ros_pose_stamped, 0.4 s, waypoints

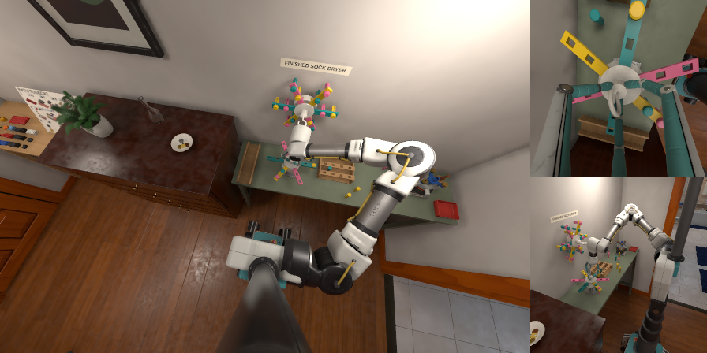R 538 -48 945, 13 0 -99, -94 31 -12, 23, tips 0 -17 198, 16 9 198, -14 10 198. Base. Camera 65 6 1853, 35 8 -93, 21 -98 0
pose: {position: {x: 0.5383, y: -0.0483, z: 0.9449}, orientation: {x: -0.585, y: 0.809, z: -0.039, w: 0.053}}
gripper: {position: 0.0226}
thumb: {thumb_x: 0.0000, thumb_y: -0.0171, thumb_z: 0.1975}
index: {index_x: 0.0165, index_y: 0.0086, index_z: 0.1983}
middle: {middle_x: -0.0144, middle_y: 0.0099, middle_z: 0.1981}
base: {forward: 0.0000, left: 0.0000, turn_left: 0.000}

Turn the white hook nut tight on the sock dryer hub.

pose: {position: {x: 0.5380, y: -0.0491, z: 0.9467}, orientation: {x: -0.446, y: 0.893, z: -0.031, w: 0.059}}
gripper: {position: 0.0339}
thumb: {thumb_x: 0.0000, thumb_y: 0.0128, thumb_z: 0.1847}
index: {index_x: -0.0269, index_y: -0.0131, index_z: 0.1763}
middle: {middle_x: 0.0233, middle_y: -0.0152, middle_z: 0.1770}
base: {forward: -0.0001, left: -0.0001, turn_left: 0.000}
